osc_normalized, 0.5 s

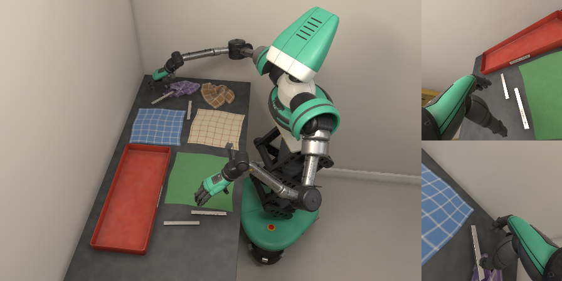R 573 -490 935, -1 -9 -100, 96 -27 1, 69, tips 15 5 125, 23 89 125, 6 89 125, -10 40 66, -21 39 60. L 497 329 1034, 0 0 -100, -100 0 0, 96, tips 15 12 123, 21 -106 124, 4 -106 125, -13 -107 122, -28 -104 102. Base. Camera 707 1112 2229, -17 -65 -74, -97 26 0

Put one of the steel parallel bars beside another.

[-0.001, -0.009, -0.054, 0.051, -0.021, -0.480, -0.32, -0.002, 0.005, -0.001, 0.002, -0.012, 0.001, 0.000, -0.025, 0.000, 0.001, -0.001, 0.000, 0.000, 0.000, 0.000, 0.000, 0.000, 0.000, 0.000, 0.000, 0.000, -1.00, 0.000, 0.000, 0.000, 0.000, 0.000, 0.000, 0.000, 0.000, 0.000, 0.000, 0.000, 0.000, 0.000, 0.000, 0.000, 0.000, 0.000, 0.000]
